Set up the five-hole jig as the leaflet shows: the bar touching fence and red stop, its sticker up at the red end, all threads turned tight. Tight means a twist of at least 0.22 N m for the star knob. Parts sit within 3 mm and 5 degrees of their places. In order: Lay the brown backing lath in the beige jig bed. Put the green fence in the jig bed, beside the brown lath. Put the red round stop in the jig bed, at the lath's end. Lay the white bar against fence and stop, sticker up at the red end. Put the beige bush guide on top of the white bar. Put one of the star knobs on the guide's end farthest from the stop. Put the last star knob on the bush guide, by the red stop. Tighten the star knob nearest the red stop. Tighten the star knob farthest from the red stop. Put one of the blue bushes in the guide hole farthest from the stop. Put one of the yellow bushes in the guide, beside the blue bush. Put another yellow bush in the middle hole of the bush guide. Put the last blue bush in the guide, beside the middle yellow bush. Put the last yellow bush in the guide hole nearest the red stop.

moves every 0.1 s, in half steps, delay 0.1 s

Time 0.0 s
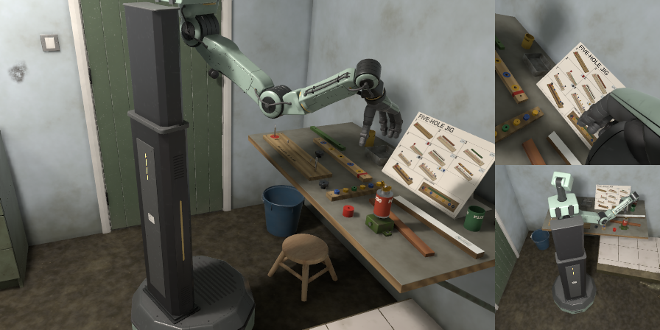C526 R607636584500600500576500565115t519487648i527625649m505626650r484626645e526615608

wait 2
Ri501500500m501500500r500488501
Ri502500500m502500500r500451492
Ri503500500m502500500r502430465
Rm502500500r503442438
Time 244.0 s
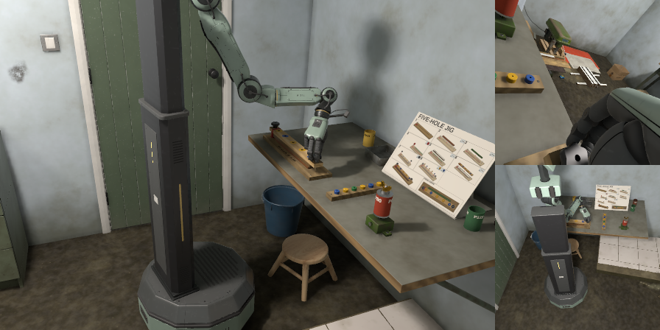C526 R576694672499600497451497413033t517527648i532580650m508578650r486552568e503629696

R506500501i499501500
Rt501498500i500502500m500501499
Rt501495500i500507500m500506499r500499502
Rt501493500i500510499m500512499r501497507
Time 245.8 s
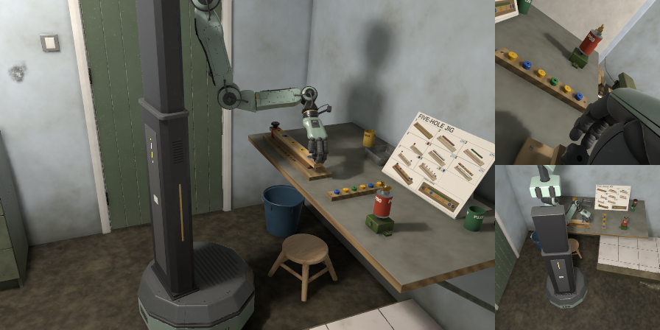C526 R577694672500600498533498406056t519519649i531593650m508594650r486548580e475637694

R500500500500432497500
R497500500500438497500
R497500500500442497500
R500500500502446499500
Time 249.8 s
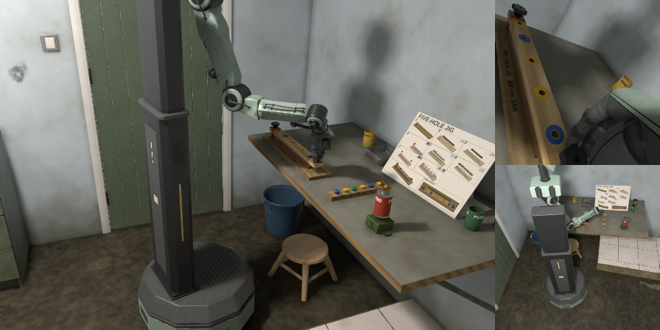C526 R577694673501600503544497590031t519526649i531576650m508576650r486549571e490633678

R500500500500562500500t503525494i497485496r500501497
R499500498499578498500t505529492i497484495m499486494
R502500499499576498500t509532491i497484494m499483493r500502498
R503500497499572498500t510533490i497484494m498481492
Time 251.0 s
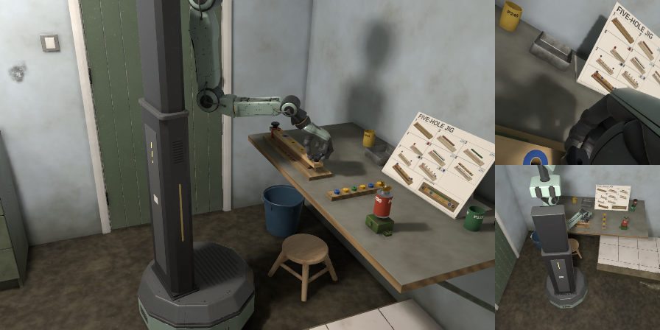C526 R577694673503600500600497500028t517528648i532573650m507577650r486552567e462639692

R499500496500544500500
R499500496500550500500
R497500497500536500500
hold
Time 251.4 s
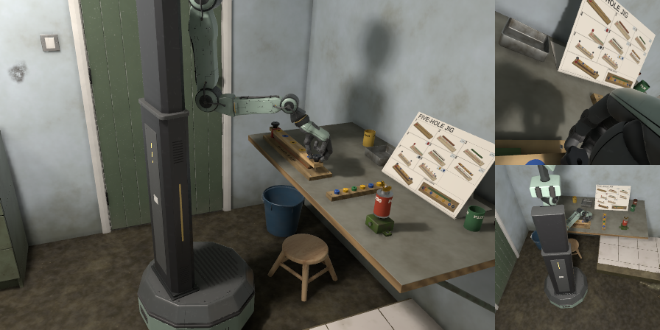C526 R577694673503600500595497470027t517529648i532573650m507577650r486552567e461639692

R497500497498506501500t511532490i496485494
hold
hold
R497500497500522500500
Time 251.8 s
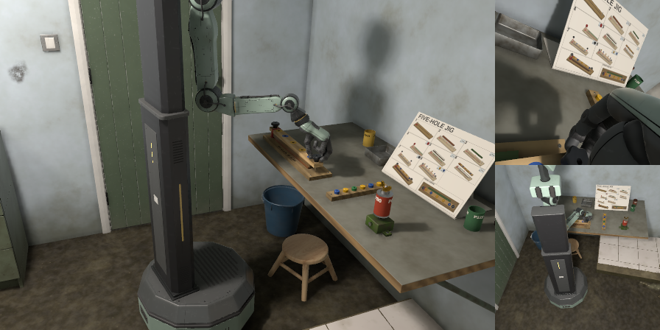C526 R577694673503600499595497469027t518529648i532573650m507577650r486552567e461639692

R497500497500544500500
R497500497500552500500
R496500498500546500500
R497500500498526501500
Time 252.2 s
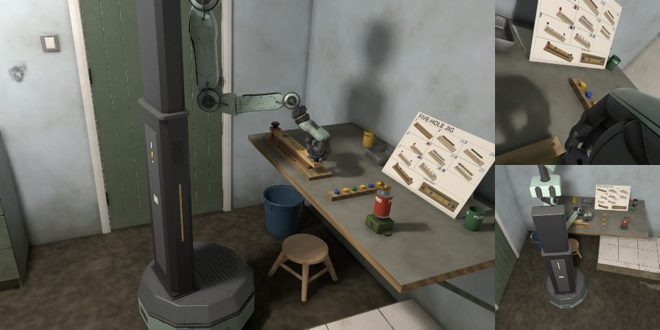C526 R577694672503600499580497440027t520529648i532573650m507577650r486552567e463639692

R497500500498510501500
hold
hold
R497500500501528502500
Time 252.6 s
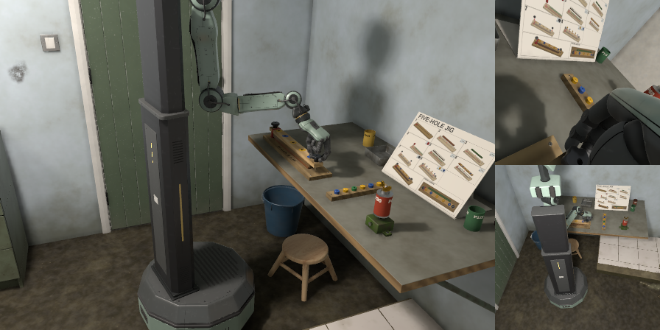C526 R578694672503600498578497438027t520529648i531573649m507577650r486552567e463639692

R497500500501554502500
R497500500500554500500
R496500501498532501500
hold
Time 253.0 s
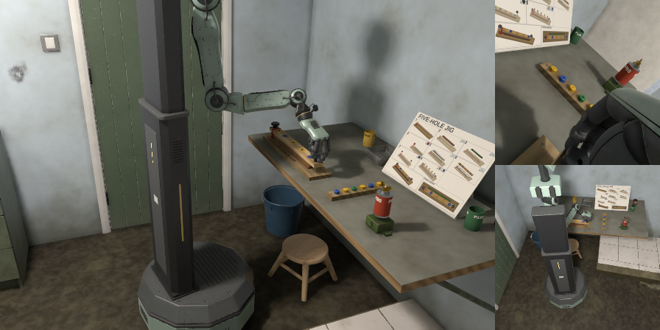C526 R578694672502600497555497416027t520529648i531573649m507577650r486552567e470638693

R496500501
hold
R496500501501514502500
R496500501501544502500
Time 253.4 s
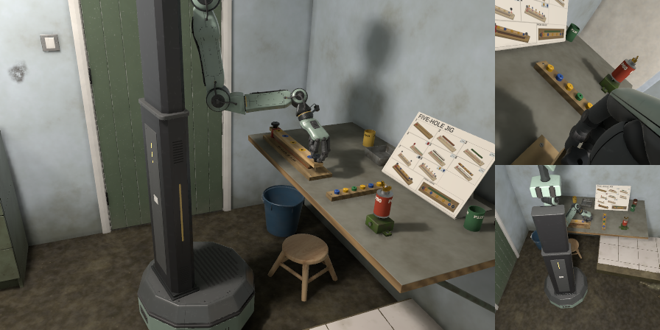C526 R578694672501600498551497414027t520529648i531573649m507577650r486552567e471638693

R496500501500558500500t507531490i496484494
R497500503500538500500
hold
hold
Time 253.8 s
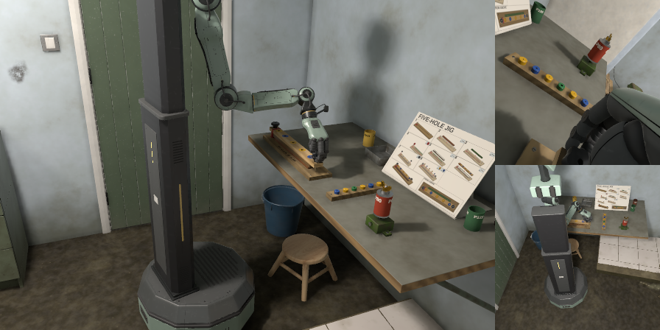C526 R578694672501600497527497404027t518529648i530573649m507577650r486552567e478637694

R494500502501534502500
R495502504501560502500
R495500504500546503500
hold
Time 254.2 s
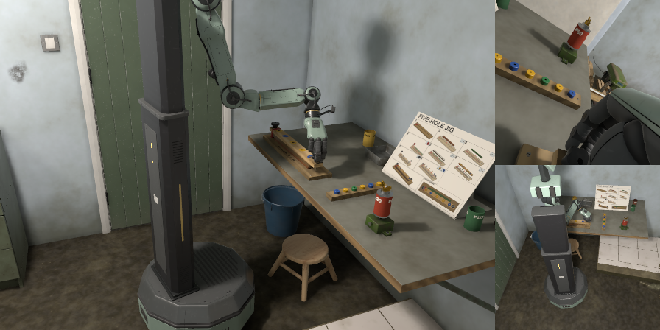C526 R578694672501600497502497400027t519530648i530574650m507578650r486552567e485635695

hold
R495500504501534502500
R497502505501562502500
R497500505501546502500
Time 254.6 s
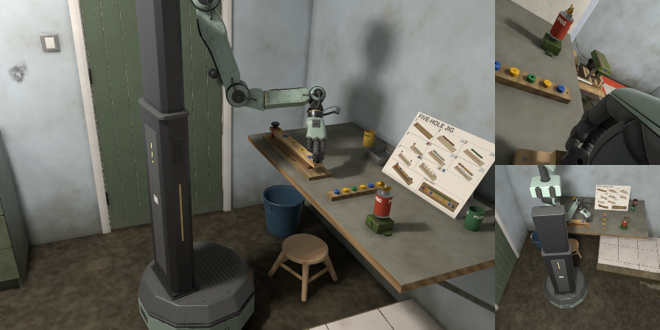C526 R577694671500600497477497403027t519530648i530574650m507578650r486552567e495632696

R497500505501518502500
R495500507t509530491m500479491
hold
Rt507523494i498488496m500484493
